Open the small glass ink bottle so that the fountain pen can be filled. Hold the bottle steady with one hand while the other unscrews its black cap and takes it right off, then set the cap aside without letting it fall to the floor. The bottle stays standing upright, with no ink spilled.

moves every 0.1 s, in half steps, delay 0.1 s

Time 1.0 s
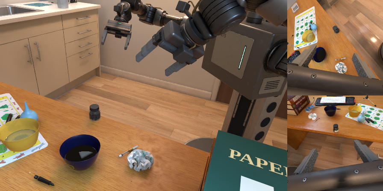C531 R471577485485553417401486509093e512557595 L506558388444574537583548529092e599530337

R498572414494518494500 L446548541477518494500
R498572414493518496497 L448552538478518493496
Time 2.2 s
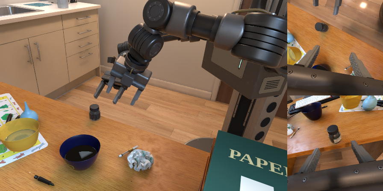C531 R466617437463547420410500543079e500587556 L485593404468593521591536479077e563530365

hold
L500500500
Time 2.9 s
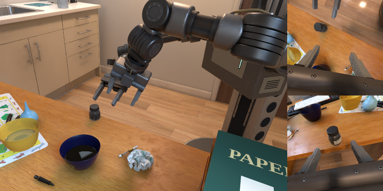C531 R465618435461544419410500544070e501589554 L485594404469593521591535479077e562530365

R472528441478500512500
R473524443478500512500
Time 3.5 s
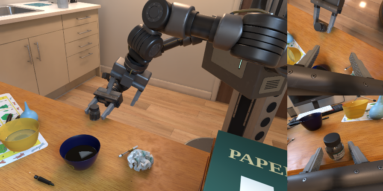C531 R458624421458526413410500543064e505601543 L485594404469593521591535479077e562530365

R498500496500500500460
R499498497500500500460
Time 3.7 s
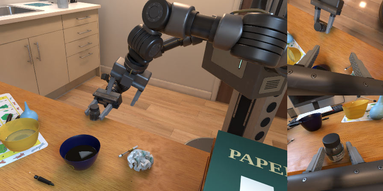C531 R457624420458526413410500543055e505602541 L485594404469593521591535479077e562530365

R500498500500502500460
R500498500500502500490
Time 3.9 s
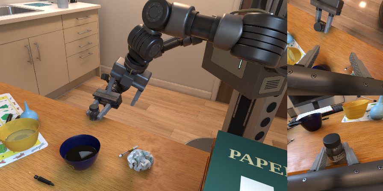C531 R457624420458526413410500543041e505602541 L485594404469593521591535479077e562530365

R500498500500500500490
R500498500500500500490
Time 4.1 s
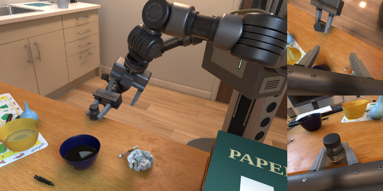C531 R457624420458526413410500544041e505602541 L485594404469593521591535479077e562530365

hold
hold
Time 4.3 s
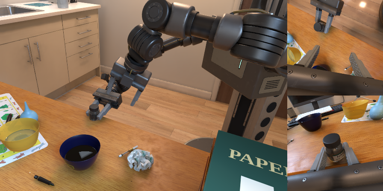C531 R457624420458526413410500544041e505602541 L485594404469593521591535479077e562530365

hold
R503494499 L499502502498504499478
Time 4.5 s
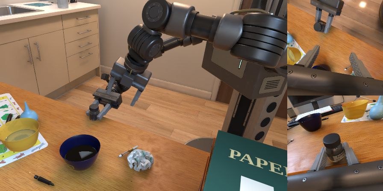C531 R457624420458526413410500544041e505602541 L485594404469593521591535479077e562530365

R508488496 L495508504495508497500
R522488486 L490518508489516491500e479482546
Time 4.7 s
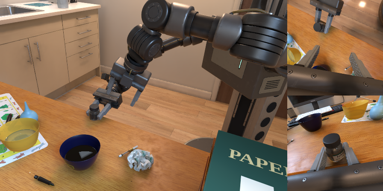C531 R458624420458526413410500544041e505602541 L484594404470593520591535477077e562530365

R537494474 L488526511486524486500e468476570
R550498466 L485530512484528484500e461480582
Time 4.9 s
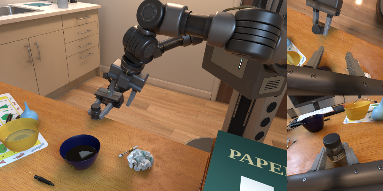C531 R460623418458526413410500544041e505601540 L483597405475595518590530470055e560529370

R558498460 L486532510482528483500e461486590
R561500456 L488536507481528485500e460496591
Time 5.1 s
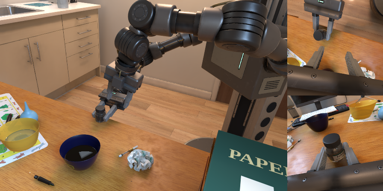C531 R465622414458526413410500544041e505603538 L482600407482597515588522459055e556527378

R556500460 L491536506481528485500e466498593
R546502468 L494536506483528486500e472498588
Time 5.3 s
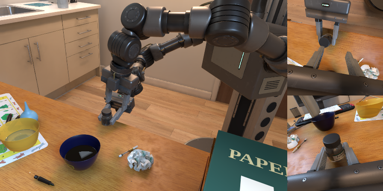C531 R472622409458526413410500544041e506604535 L481604407489599510585514449055e552526388

R538504475 L496532502485526487500e478500579
R523506484 L498524499488520489500e486504556
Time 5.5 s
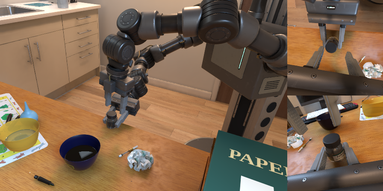C531 R476623406458526413410500544041e507606532 L480607408495600505579507439055e549526397

R511508491 L502516497493512493500e491504535
hold
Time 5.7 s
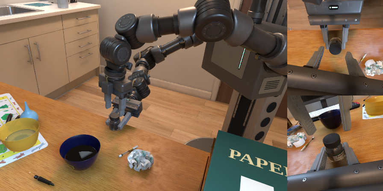C531 R478624405458526413410500544041e508607530 L480610408499600501575501434055e547527404

L501502498
L500500500499500502500
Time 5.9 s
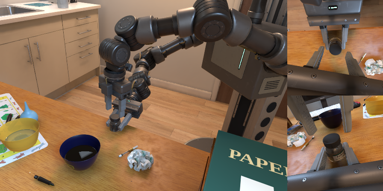C531 R478624405458526413410500544041e508607530 L480610407500600500575500433055e547527406

hold
hold
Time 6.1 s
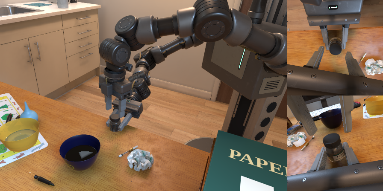C531 R479624405458526413410500544041e508607530 L480610407500600500575500433055e547527405

L500510500500500500492
L501520498
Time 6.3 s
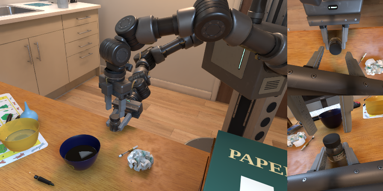C531 R478624405458526413410500544041e508607530 L480610407500600500575500433055e547527405

L501526498
L501524498
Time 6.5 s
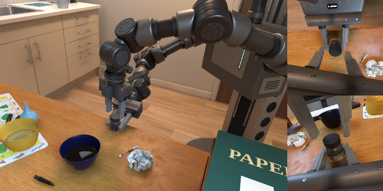C531 R478624405458526413410500544041e508607530 L480613407500600500574500433047e546528405

L500518500
L500510500
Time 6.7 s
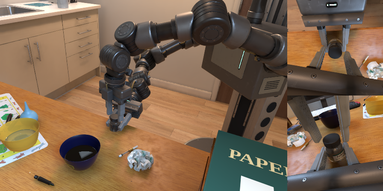C531 R478624405458526413410500544041e508607530 L480616407500600500574500433047e546529404

L500504500
hold
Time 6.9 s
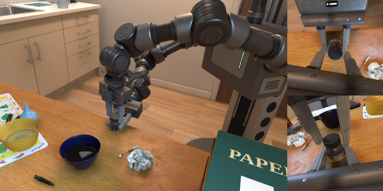C531 R478624405458526413410500544041e508607530 L480616407500600500574500433047e546530404

L500500500500500500460
L500500500500500500460
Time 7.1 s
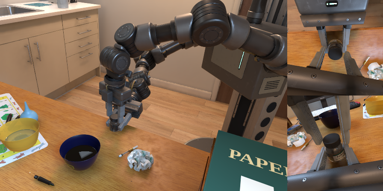C531 R478624405458526413410500544041e508607530 L480617407500600500574500433047e546530404

L500500500500500500460
hold
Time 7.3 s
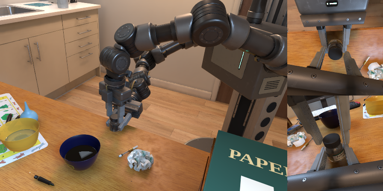C531 R478624405458526413410500544041e508607530 L480617407500600500574500433039e545530404

L502500501500500500466
hold
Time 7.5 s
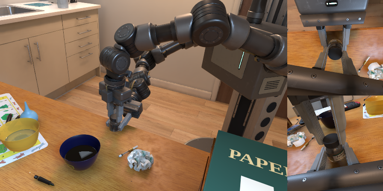C531 R478624405458526413410500544041e508607530 L480617407500600500575500433033e546530404

L502498501500496500500
L500498500500474500500
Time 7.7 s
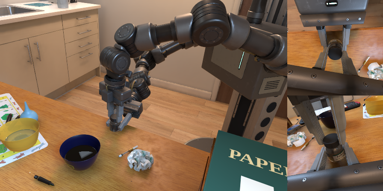C531 R478624405458526413410500544041e508607530 L480617407500600500575500433033e546530404

R500500500 L500498500500446500500
L500500500500416500500
